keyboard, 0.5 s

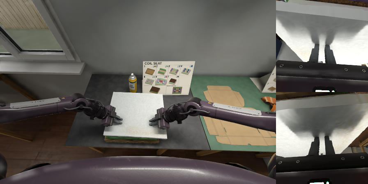R 84 660 245, -60 80 3, -4 1 -100, 13. L -112 659 255, 60 80 -3, 5 0 100, 14. Base. Head 0 54. Camera 817, 0 81 59, 100 0 0

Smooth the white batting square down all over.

R> d54 r25 s2 l3 L> a53 r25 w3 j4
